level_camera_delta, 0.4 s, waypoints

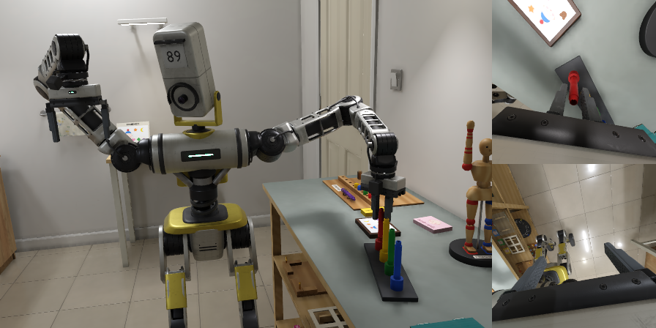R -414 162 1009, 0 100 0, -99 0 -13, 110. L 360 448 1096, 0 100 1, 65 0 -76, 26. Base. Camera 559, -1 24 97, 100 5 0

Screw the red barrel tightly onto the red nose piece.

R500500500 L499500499500396499500 B500500500
